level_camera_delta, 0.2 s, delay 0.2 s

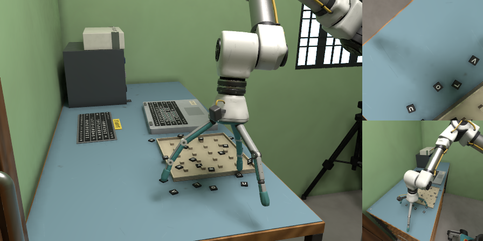R 86 383 667, -8 98 -17, -55 10 83, 175, tips 0 -124 183, 107 62 182, -108 62 182. Base. Camera 415, 0 33 95, 100 0 0

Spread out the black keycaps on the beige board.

R506512492500499501500t500500500i500500500m500500500 B500500500
